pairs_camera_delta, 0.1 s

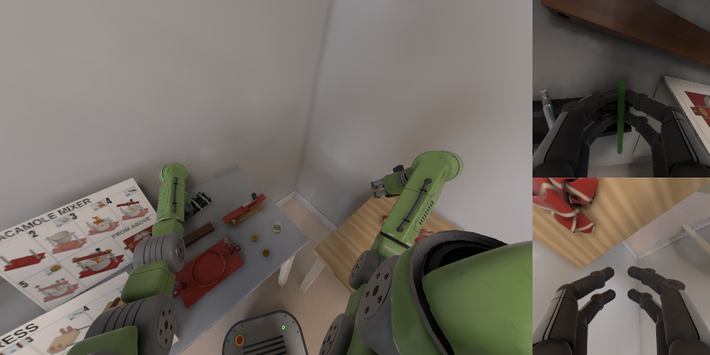R 440 51 673, 9 31 95, -99 8 7, 18, tips 18 -17 146, 18 17 146, -18 17 146, -18 -17 146. L -386 185 812, -16 79 59, -62 39 -68, 6, tips 18 11 146, 18 -11 146, -18 -11 146, -18 11 146. Base. Camera 752, 0 -68 -74

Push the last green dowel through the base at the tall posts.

R: position x=+0 y=+0 z=+0 rotation rx=+0.0 ry=+0.0 rz=+0.0 grip=-1 thumb thumb_x=+0 thumb_y=+0 thumb_z=+0 index index_x=+0 index_y=+0 index_z=+0 middle middle_x=+0 middle_y=-1 middle_z=+0 ring ring_x=+0 ring_y=+0 ring_z=+0 | L: position x=+3 y=-16 z=-12 grip=-6 thumb thumb_x=+0 thumb_y=-10 thumb_z=-4 index index_x=+0 index_y=+14 index_z=-6 middle middle_x=+0 middle_y=+15 middle_z=-6 ring ring_x=+0 ring_y=-14 ring_z=-6 | base forward=+0 left=+0 turn_left=+0.0
